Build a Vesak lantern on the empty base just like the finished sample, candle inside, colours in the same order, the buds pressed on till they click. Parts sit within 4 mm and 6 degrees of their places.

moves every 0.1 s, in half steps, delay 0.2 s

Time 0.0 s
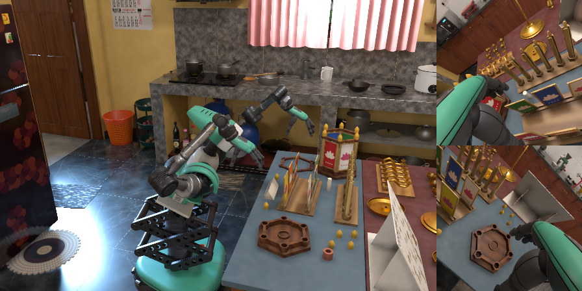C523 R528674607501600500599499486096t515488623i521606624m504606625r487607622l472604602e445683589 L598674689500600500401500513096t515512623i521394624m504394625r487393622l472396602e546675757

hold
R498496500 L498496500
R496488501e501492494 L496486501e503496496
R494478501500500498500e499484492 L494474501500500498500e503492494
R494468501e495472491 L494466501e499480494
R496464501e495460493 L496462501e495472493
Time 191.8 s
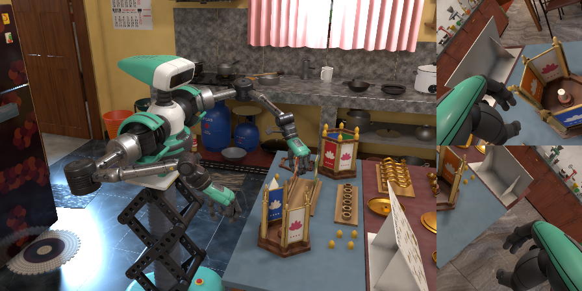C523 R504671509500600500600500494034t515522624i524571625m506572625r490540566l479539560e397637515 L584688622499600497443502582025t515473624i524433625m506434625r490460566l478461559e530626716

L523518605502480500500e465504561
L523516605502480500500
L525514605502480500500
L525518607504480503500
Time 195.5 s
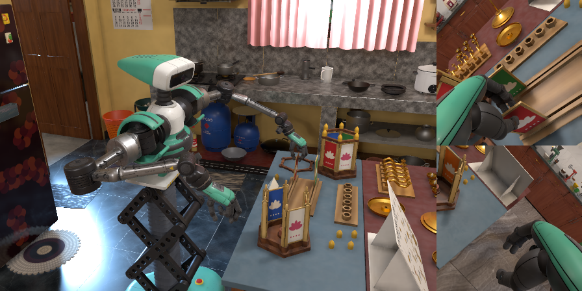C523 R504671509500600500600500494034t515522624i524571625m506571625r490540566l479539560e397636515 L600715705496600502408496540008t516463624i522439625m504441623r490460566l478461559e507638745

Lt501494499i500503500m500503500
Lt501494498i500503499m500503499
Lt501491497i499504499m500504498
L498500500t501490497i499505499
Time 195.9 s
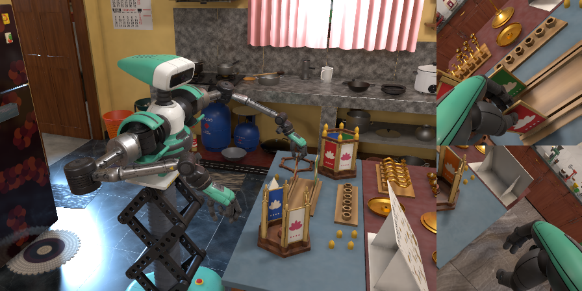C523 R504671509500600500600500494034t515522624i524571625m506571625r490540566l479539560e397636515 L600715705496600502408496540000t516458623i521442624m504443623r490460566l478461559e507638745

L493498503499500496500t500490496i500505498
L489494504497500491500t500489496m501504498
L489484504495500491500
L489474504495500491500
L493470503
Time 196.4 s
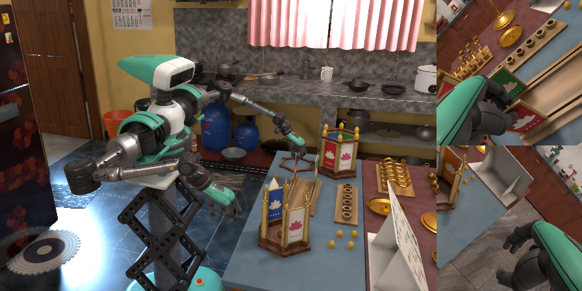C523 R504671509500600500600500494034t515522624i524571625m506571625r490540566l479539560e397636515 L599714706501600500408501540000t516457623i522442624m504443623r490460566l478461559e504638747

L498470500
L502480498
hold
L500500500
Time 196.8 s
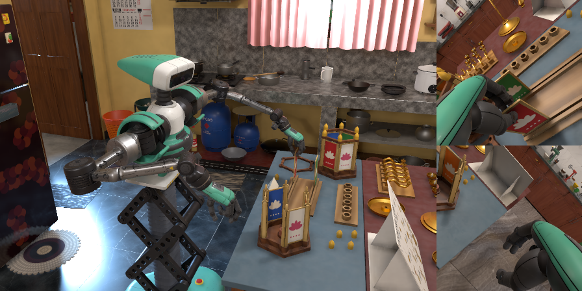C523 R504671509500600500600500494034t515522624i524571625m506571625r490540566l479539560e397636515 L598708706503600499408503540000t516457623i522442624m505443623r490460566l478461559e501637749

hold
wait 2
L497484491500504500500
L493466481500508500500
L482458461500514500500
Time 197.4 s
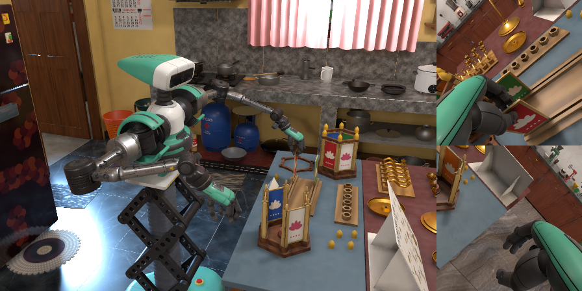C523 R504671509500600500600500494034t515522624i524571625m506571625r490540566l479539560e397636515 L598708706503600499408503540000t516457623i522442624m505443623r490460566l478461559e501637749

L472458441500522500500
L467454424500528500500
L464448416500532500500
L463446412500534500500
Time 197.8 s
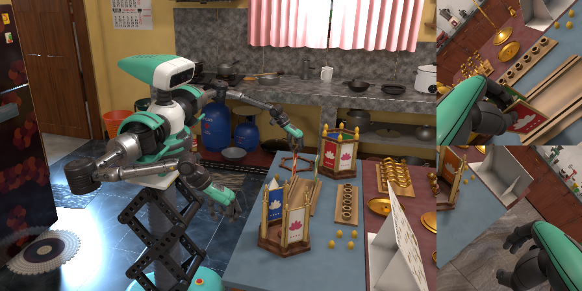C523 R504671509500600500600500494034t515522624i524571625m506571625r490540566l479539560e397636515 L594700696503600499414503551000t516457623i522442624m505443623r490460566l478461559e500636749

L461446409500534502500
L459446407500534502500e527486484
L461446409498534502500e531478480
L461446409498536500500e532480474
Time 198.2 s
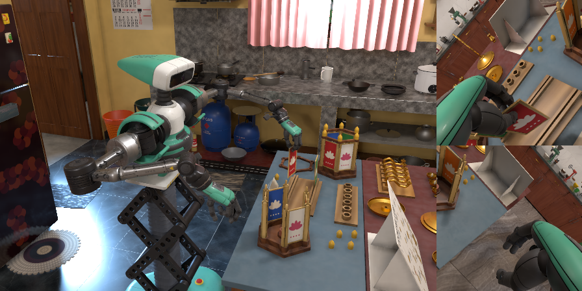C523 R504671509500600500600500494034t515522624i524571625m506571625r490540566l479539560e397636515 L586688677503600498429503571000t516457623i522442624m505443623r490460566l478461559e504634747

L461446409500536500500
L459446409500534502500
L461444409500534502500
L461446409500534500500
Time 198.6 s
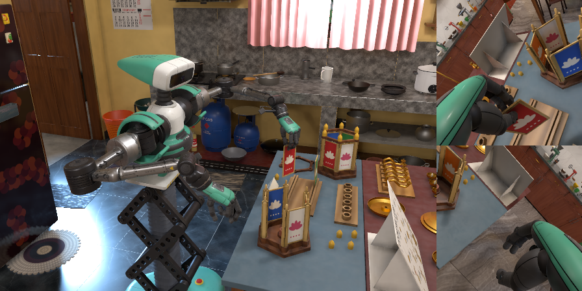C523 R504671509500600500600500494034t515522624i524571625m506571625r490540566l479539560e397636515 L578677657502600497450503587000t516457623i522442624m505443623r490460566l478461559e512630741

L461446409498534500500
L461446409498534500500e540474445
L461446411500534502500e539468439
L462446414500532500500
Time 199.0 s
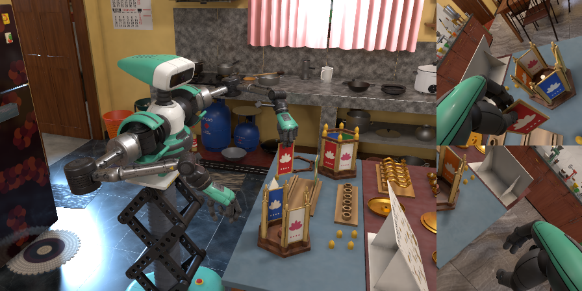C523 R504671509500600500600500494034t515522624i524571625m506571625r490540566l479539560e397636515 L570665638501600497473503596000t516457623i522442624m505443623r490460566l478461559e521625731

L464452416500530500500
L468454427498526500500
L475464440498522502500
L482474457500518500500
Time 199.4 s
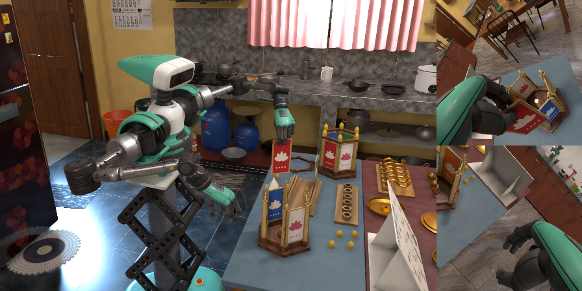C523 R504671509500600500600500494034t515522624i524571625m506571625r490540566l479539560e397636515 L563654619500600497496503600000t516457623i522442624m505443623r490460566l478461559e529620717

L486482470500512500500e509486469
L492490485
L497496495
hold
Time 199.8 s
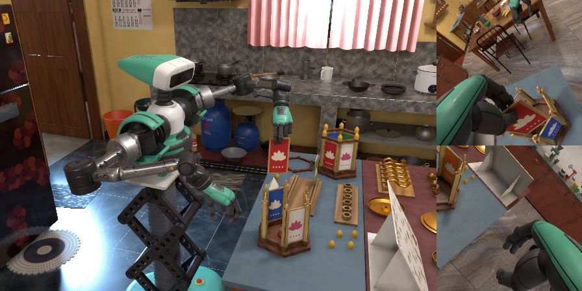C523 R504671509500600500600500494034t515522624i524571625m506572625r490540566l479539560e397636515 L559649610500600497508503600000t516457623i522442624m505443623r490460566l478461559e531618710

hold
hold
B500501499
B504508491
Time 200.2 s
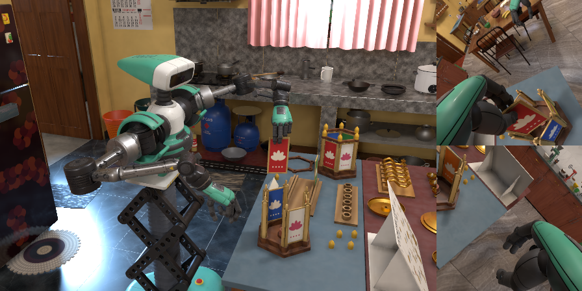C523 R504671509500600500600500494034t515522624i524571625m506571625r490540566l479539560e397636515 L559649610500600497507503600000t516457623i522442624m505443623r490460566l478461559e531618710

B510521475
B517534458
B522544447
B525548442
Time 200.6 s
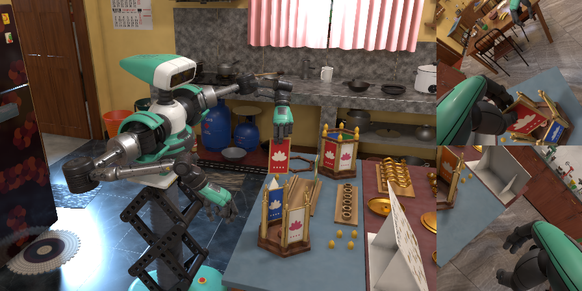C523 R500672510500600500599500487034t515522624i524571625m506571625r490540566l479539560e395636525 L562649607500600497514503599000t516457623i522442624m505443623r490460566l478461559e542618710

B524547444
B520540451
B514529464
B507514482
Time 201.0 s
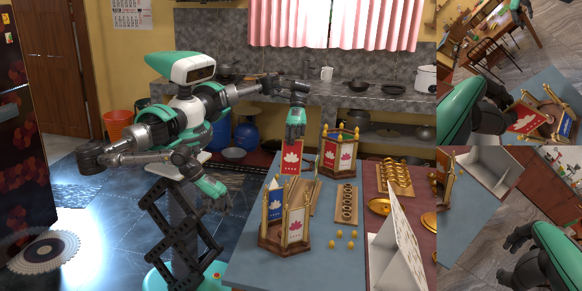C523 R497671519500600500596500472034t515522624i524571625m506572625r490540566l479539560e394636548 L575650605499600496530504595000t516457623i522442624m505443623r490460566l478461559e568618708

hold
hold
hold
hold
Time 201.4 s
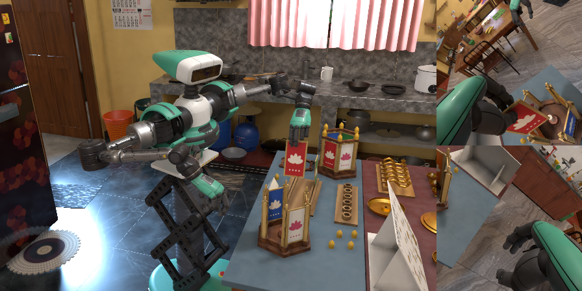C523 R495671518500600500595500469034t515522624i524571625m506571625r490540566l479539560e394636552 L575649603499600497533503594000t516457623i522442624m505443623r490460566l478461559e573618707

hold
hold
hold
hold
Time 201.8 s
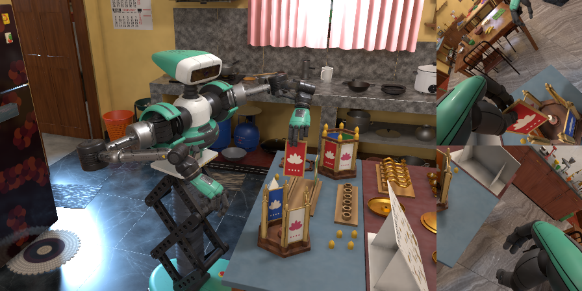C523 R496671519500600500595500469034t515522624i524571625m506571625r490540566l479539560e394636552 L576649603499600497533504594000t516457623i522442624m505443623r490460566l478461559e573618707

L488500488500506500500
L479504477500512500500
L471508463500516498500
L463508452500520498500
